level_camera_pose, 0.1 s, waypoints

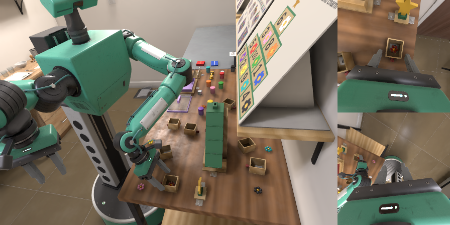R -346 380 320, 0 100 0, -91 0 -42, 41. L -114 654 476, 49 86 -14, -27 0 -96, 66. Base. Camera 697, -9 59 80, 99 14 0
R413595330500600500409500458041 L472663369549586486473500404066 B500500500

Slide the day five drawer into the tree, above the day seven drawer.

R414595330 L472667369549586486473500404067
